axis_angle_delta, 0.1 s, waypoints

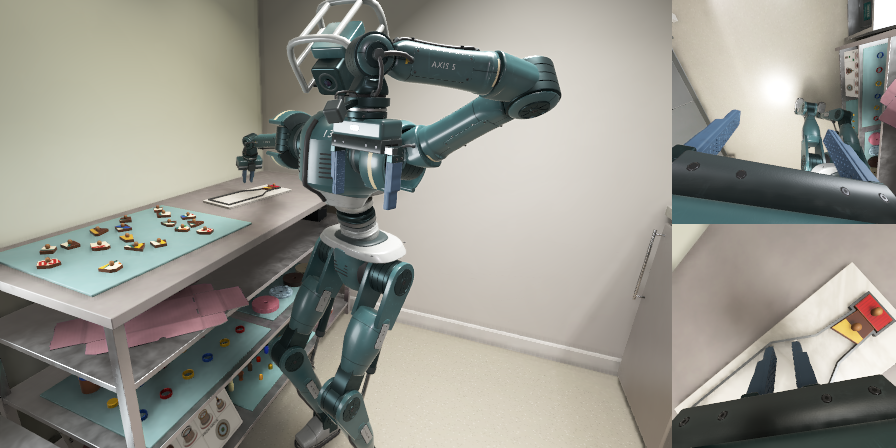R -108 -825 933, -8 -39 -92, -98 19 1, 22. L 318 375 1179, 0 0 -100, 0 -100 0, 110. Base. Camera 755 809 1335, -62 -71 -32, -76 65 3

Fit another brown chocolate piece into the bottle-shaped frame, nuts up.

right position: 9.8 3.6 0.4; rotation: 0.02 0.00 1.00 15.4
left position: 0.0 0.0 0.0
base: 0.0 0.0 0.0
